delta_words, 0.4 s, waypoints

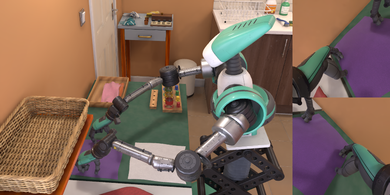R -217 982 1213, 1 100 0, -99 1 -10, 44, tips 15 17 124, 24 77 125, 6 77 125, -10 40 66, -21 39 60. L -242 982 1003, 1 100 0, 96 -1 -28, 44, tips 15 -17 124, 24 -76 125, 6 -77 125, -10 -40 66, -22 -39 60. Base. Camera 1782, 0 52 86, 100 -1 0

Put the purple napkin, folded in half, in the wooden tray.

R down 4 close 1t500500501i500500500m500500500r500500500l500500500 L down 3 open 1t500500500i500500500m500500500r500500499l500500500 B500500500
